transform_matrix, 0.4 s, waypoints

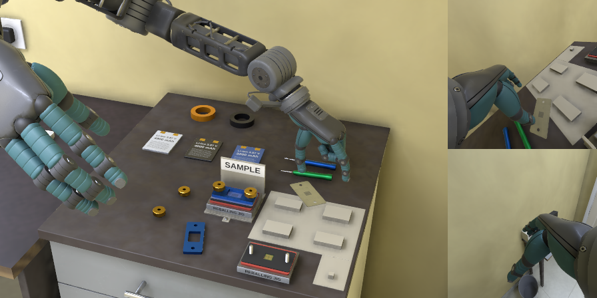R 571 -60 1243, 46 52 -72, 81 -58 10, 96, tips 15 -12 123, 21 106 124, 4 106 125, -13 107 122. L 465 542 863, 14 1 -99, -98 -12 -14, 53, tips 15 -1 125, 15 -93 125, 6 -43 74, -10 -40 66. Base. Camera 966 -362 1547, -54 65 -53, 77 64 -1
right matrix: 0.372 0.807 0.458 0.571 0.628 -0.582 0.517 -0.060 0.684 0.096 -0.723 1.243; gripper: 0.096; thumb: 0.015 -0.012 0.123; index: 0.021 0.106 0.124; middle: 0.004 0.106 0.125; ring: -0.013 0.107 0.122
left matrix: 0.118 -0.983 0.139 0.465 -0.993 -0.117 0.011 0.542 0.006 -0.140 -0.990 0.863; gripper: 0.053; thumb: 0.015 -0.001 0.125; index: 0.015 -0.093 0.125; middle: 0.006 -0.043 0.074; ring: -0.010 -0.040 0.066
base: 0.000 0.000 0.000

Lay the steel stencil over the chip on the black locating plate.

right matrix: 0.372 0.807 0.459 0.571 0.627 -0.583 0.517 -0.060 0.684 0.096 -0.723 1.243
left matrix: 0.535 -0.834 0.137 0.453 -0.842 -0.539 0.010 0.535 0.065 -0.121 -0.990 0.872; gripper: 0.028; thumb: 0.017 -0.020 0.115; index: 0.015 -0.079 0.119; middle: 0.006 -0.044 0.074
